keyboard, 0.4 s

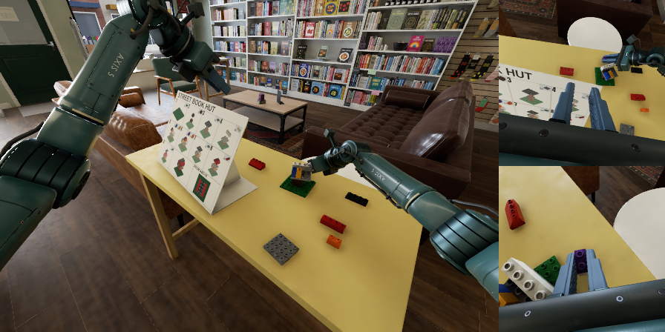R 220 415 627, -35 67 66, 88 -2 48, 15. L -69 111 524, 51 71 49, 68 1 -73, 22. Base. Camera 453, 0 55 84, 100 0 0

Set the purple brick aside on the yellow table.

R> a59 r29 s14 k1 e15 x15
